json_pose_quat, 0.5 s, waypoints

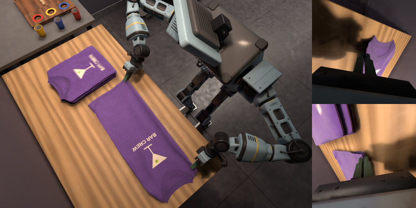R 501 -285 34, 62 2 -78, -78 -2 -62, 3. L 518 346 34, 62 1 -78, 78 0 62, 7. Base. Camera 785 355 1114, -27 -33 -90, -79 61 1
{"right": {"position": [0.501, -0.285, 0.034], "rotation": [0.236, -0.675, 0.660, -0.229], "gripper": 0.003}, "left": {"position": [0.518, 0.346, 0.034], "rotation": [0.231, 0.667, 0.668, 0.236], "gripper": 0.007}, "base": [0.000, 0.000, 0.000]}

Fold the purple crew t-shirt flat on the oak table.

{"right": {"position": [0.498, -0.285, 0.027], "rotation": [0.236, -0.675, 0.662, -0.225], "gripper": 0.001}, "left": {"position": [0.515, 0.347, 0.027], "rotation": [0.227, 0.668, 0.669, 0.232]}}
